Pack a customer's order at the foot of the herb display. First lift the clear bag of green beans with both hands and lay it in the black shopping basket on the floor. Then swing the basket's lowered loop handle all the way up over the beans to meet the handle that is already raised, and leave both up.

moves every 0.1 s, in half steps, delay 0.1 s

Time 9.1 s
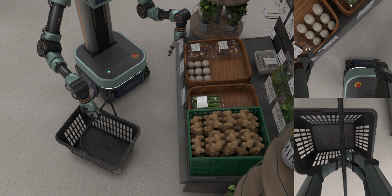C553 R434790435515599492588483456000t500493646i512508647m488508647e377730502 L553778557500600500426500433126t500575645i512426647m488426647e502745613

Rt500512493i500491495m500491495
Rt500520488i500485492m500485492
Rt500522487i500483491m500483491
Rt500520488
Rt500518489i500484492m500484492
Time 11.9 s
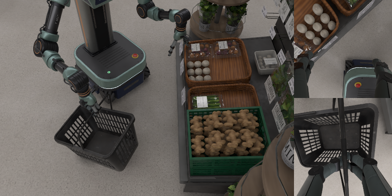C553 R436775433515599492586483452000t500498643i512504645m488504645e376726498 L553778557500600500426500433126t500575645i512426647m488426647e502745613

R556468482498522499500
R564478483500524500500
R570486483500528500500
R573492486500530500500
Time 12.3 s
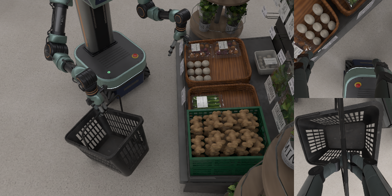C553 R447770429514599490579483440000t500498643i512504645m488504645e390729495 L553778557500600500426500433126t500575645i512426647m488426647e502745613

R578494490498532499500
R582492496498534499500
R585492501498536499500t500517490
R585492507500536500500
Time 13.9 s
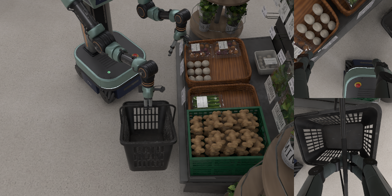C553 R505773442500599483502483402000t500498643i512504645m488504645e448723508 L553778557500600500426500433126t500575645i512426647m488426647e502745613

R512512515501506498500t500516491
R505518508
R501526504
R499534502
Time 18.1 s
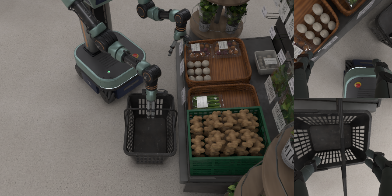C553 R508785448500598483497483402100t500441645i512558646m488558646e450724512 L553778557500600500426500433126t500575645i512426647m488426647e502745613

R501448498
R498462499
R500478500
hold
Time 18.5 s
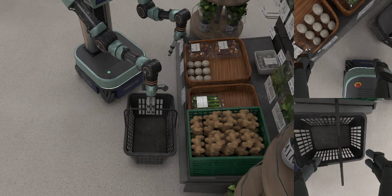C553 R508776448500598483497483402100t500441645i512558646m488558646e450724512 L553778557500600500426500433126t500575645i512426647m488426647e502745613

hold
hold
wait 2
R498502499
hold
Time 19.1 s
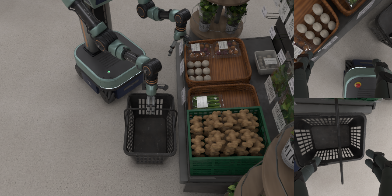C553 R508776448499599483497483402100t500441645i512558646m488558646e450723512 L553778557500600500426500433126t500575645i512426647m488426647e502745613

hold
hold
R507498505501496496500 L506494496497504497500t500493500i500507500m500507500
R518498509502490488500 L515490488496508492500t500488500i500512500m500512500
R529496513505482481500 L527486478494514487500t500489500i500512500m500512500
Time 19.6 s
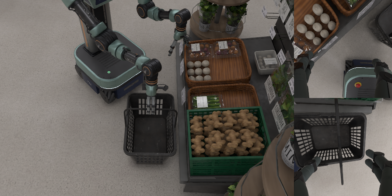C553 R509777448502599484499484401100t500441645i512558646m488558646e450724512 L554778556501600499425500434124t500571646i512430647m488430647e502745612

R537494516504476476500 L534486472494518483500t500491500i500511500m500511500
R541490517505474474500 L537482469492520480500t500493500i500511500m500511500
R542488519504474472500 L537480469495520479500t500494500i500510500m500510500
R541486517502474471500 L537480469495520479500t500494500i500504500m500504500
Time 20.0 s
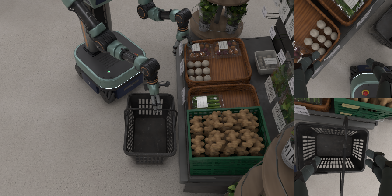C553 R517776451518598488511486402100t500441645i512558646m488558646e448725512 L560775551511599494418506442100t500560646i512443647m488443647e503745609

R539488521502476471500 L537480469497520480500t500494500i500503500m500503500
R539484521502476471500 L536480471497520480500t500499500i500505500m500505500
R539482523502476471500 L536478471499520480500i500502500m500502500
R538482524501476468500 L537476469499522478500t500499500
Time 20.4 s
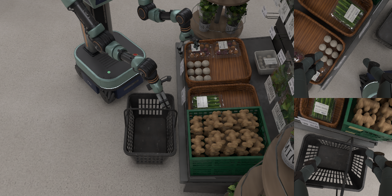C553 R526773455539592494525484404100t500441645i512558646m488558646e446727513 L568772545524597490413517454087t500554646i512449647m488449647e504744605

R535482526499478468500 L534476470502522477500t500490500i500507500m500507500
R537480528499480468500 L536476471502522477500t500497500i500499500m500499500
R537478528499480468500 L536474471504522478500
R534478529500482466500 L536476471506524477500
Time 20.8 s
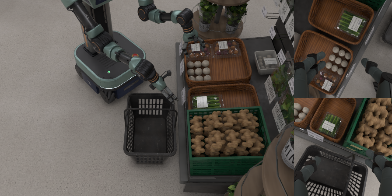C553 R534769460559581502535476410100t500441645i512558646m488558646e444730515 L576767538537592485410531469078t500549646i512453647m488453647e504742600

R532476529500482464500 L537472469507524475500
R531476531500486464500 L535472468507524475500
R531472531500488464500 L537470469510524474500
R529472532500490464500 L537470469512526472500
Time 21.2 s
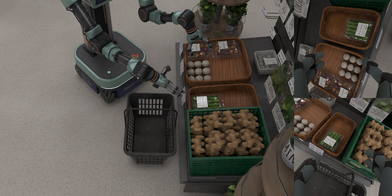C553 R542765466576565510539467414100t500441645i512558646m488558646e441732517 L584762531549586482413547486084t500552646i512450647m488450647e505741596

R528472529502492465500 L534470470514524473500
R526472529504494465500 L532472471513524475500
R522472527504496465500 L532472471515524476500
R518474526506500466500 L530470470516522474500
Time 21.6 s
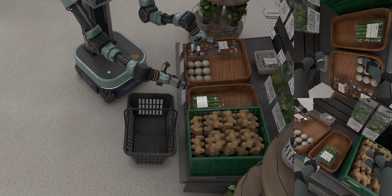C553 R548758472589543515535459416100t500441645i512558646m488558646e440734519 L592756525561577481422563506084t500552646i512450647m488450647e506738591

R517474523508502467500 L527470472516522474500
R514476520507504469500 L527470472518522475500
R514474516508506471500 L527472474520520475500
R509480512508506477500 L518476479516516480500
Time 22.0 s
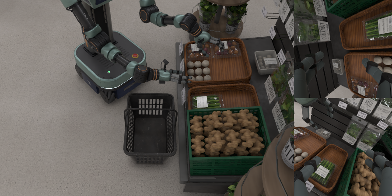C553 R552753477597521516524455414100t500441645i512558646m488558646e439736523 L598750518570568479437573526084t500552646i512450647m488450647e507736587

R504486508505506485500 L512482485511512487500
R501492504501504492500 L505490491505506493500
L501494498501502496500
R500498500501500498500
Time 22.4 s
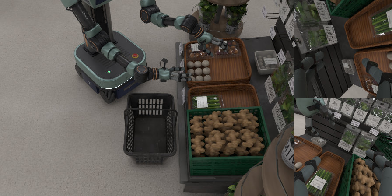C553 R554750478599509512515456411100t500441645i512558646m488558646e438737526 L602746515575562478448577538084t500552646i512450647m488450647e508735585

hold
hold
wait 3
R499498502 L499496502
hold
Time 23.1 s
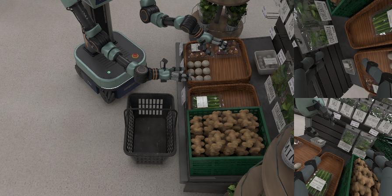C553 R554750478599508512515457411100t500441645i512558646m488558646e438737525 L602746515576561478449577538084t500552646i512450647m488450647e508735585

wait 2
R499500502 L499500502
R499506502e501506496 L499506502e503508499
R499514502e501518496 L500516500e503518499
R498526499e501528496 L498526499e503528499
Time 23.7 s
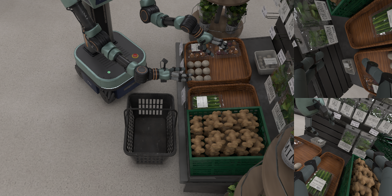C553 R554751479599508512515457411100t500441645i512558646m488558646e438738526 L602747515576561478449577538084t500552646i512450647m488450647e508737585

R498532499e501536496 L498534499e503536499
R498542499e501540496 L497542501e502542501
R499550502e501542496 L499550502e501546503
R499550502e501542496 L499550502e501544503
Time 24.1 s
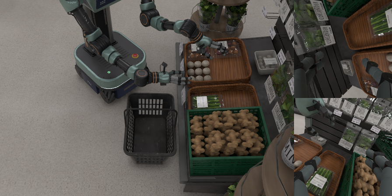C553 R554758478599508512515457411100t500441645i512558646m488558646e438744525 L601754515576562478448577538084t500552646i512450647m488450647e507742585

R499546502e501542496 L499546502e502544501
R500540500e501542496 L500540500e503542499
R500540500e501542496 L500540500e503542499
R500540500e501542498 L499542502e502542501
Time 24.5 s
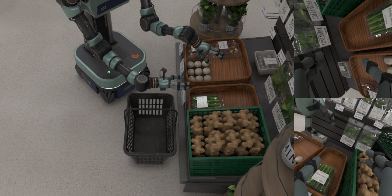C553 R554769478599508512515457411100t500441645i512558646m488558646e438755525 L602765515576561478449577538084t500552646i512450647m488450647e507754585

R497540501e501542498 L497540501e502542501
R497538501e501542498 L497538501e503542499
R499540502e501542498 L498540499e503542499
R500540500e501542498 L500540500e503542499
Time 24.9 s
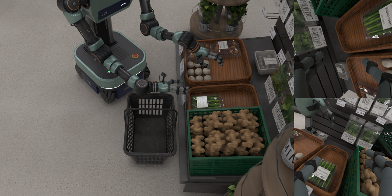C553 R554778478599508512515457411100t500441645i512558646m488558646e438764525 L601774515576561478449577538084t500552646i512450647m488450647e507763585

R500542500e501542496 L500542500e502544501
R500540500e501542498 L499540502e503544499
R499540502e501542498 L499542502e502544501
R499538502e501542498 L499538502e503542499
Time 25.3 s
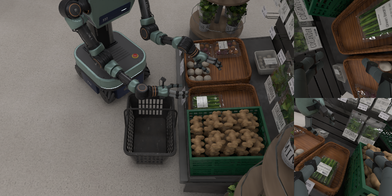C553 R554787478599508512515457411100t500441645i512558646m488558646e438773525 L602783515576561478449577538084t500552646i512450647m488450647e507772585

R499540502e501542498 L500540500e503542499
R499542502e501542498 L500540500e503542499
R498540499e501542498 L498540499e500542500
R498540499e501542498 L497540501e500544500
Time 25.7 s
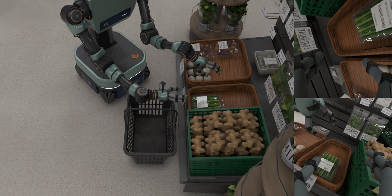C553 R554795479599508512515457411100t500441645i512558646m488558646e438780525 L602791515576561478449577538084t500552646i512450647m488450647e508778585

R500536500e501542498 L499538502e503542499
R499540502e501542498 L500540500e502542501
R499540502e501542498 L500540500e503542499
R499542502e501542498 L500540500e502542501
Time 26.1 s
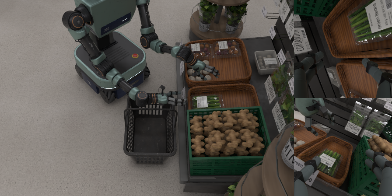C553 R554805479599508512515457411100t500441645i512558646m488558646e438791525 L602801515576561478449577538084t500552646i512450647m488450647e507789585

R500540500e501542498 L499540502e502542501
R500536500e501542498 L500536500e503542499
R500526500e500544500 L498528499e501540496
R499518502e500530500 L498516499e501528496
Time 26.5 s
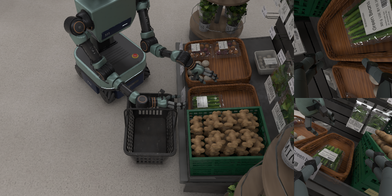C553 R554812478599508512515457411100t500441645i512558646m488558646e438797525 L602809515576561478449577538084t500552646i512450647m488450647e508796585

Re501514498 L499506502e503514499
hold
hold
R498500499
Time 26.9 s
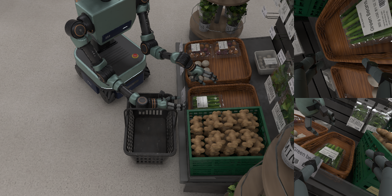C553 R554815479599508512515457411100t500441645i512558646m488558646e438801526 L602811515576561478449577538084t500552646i512450647m488450647e508800585

hold
L500500500
L501516496501500503500
L503538491501502503500
L506560489505504504500
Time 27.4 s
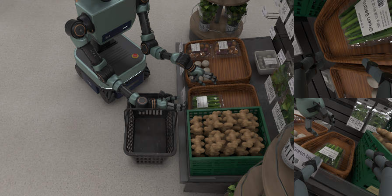C553 R554815478599508512515457411100t500441645i512558646m488558646e438802525 L602813514575562478448576538084t500552646i512450647m488450647e508800585

L510574491507506505500
L512576490509506505500
L510574491509508503500
L506562489506512500500
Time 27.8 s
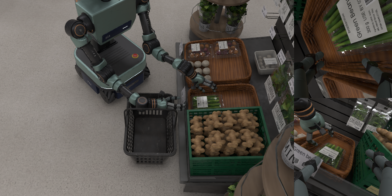C553 R554815478599508512515457411100t500441645i512558646m488558646e438802525 L604829512572566479447572544084t500552646i512450647m488450647e511799585

L505554487504516499500
L502538477500518500500
L497516467498518499500
L492510459496520499500
